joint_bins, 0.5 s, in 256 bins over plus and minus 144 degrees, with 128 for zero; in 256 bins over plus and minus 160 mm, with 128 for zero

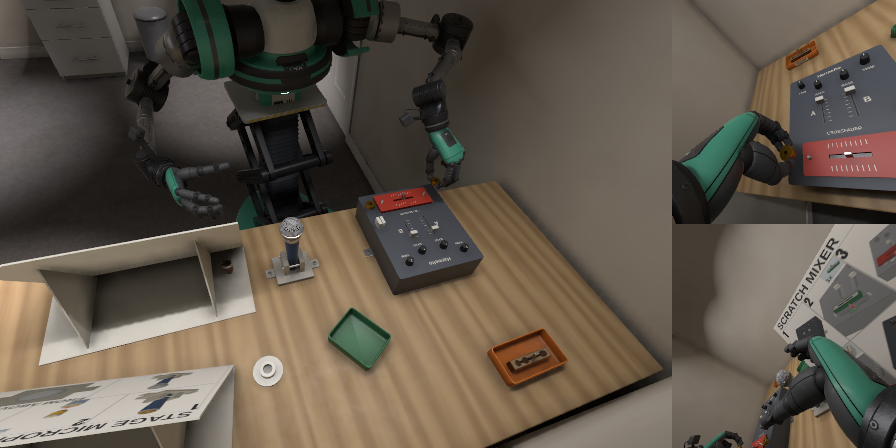R joints -37 26 32 128 142 -32 -3, 393 -299 213, 45 88 16, 89 -46 1, 96, tips 15 -12 123, 21 106 124, 4 106 125, -13 107 122, -28 104 102. L joints 90 66 -88 120 48 -74 75, 519 231 133, 1 -1 -100, -97 -23 0, 17, tips 15 -31 124, 24 -63 125, 6 -63 125, -10 -42 57, -22 -42 51. Torso joints 218. Base. Camera 979 -385 744, -54 37 -76, 48 87 8

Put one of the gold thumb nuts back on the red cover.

128 128 128 128 128 128 128 255 128 128 128 128 128 128 128 128 128 128 128 128 128 128 128 127 114 129 121 129 104 158 5 128 128 128 128 128 128 128 128 128 127 127 127 128 128 128 129 128 128 128
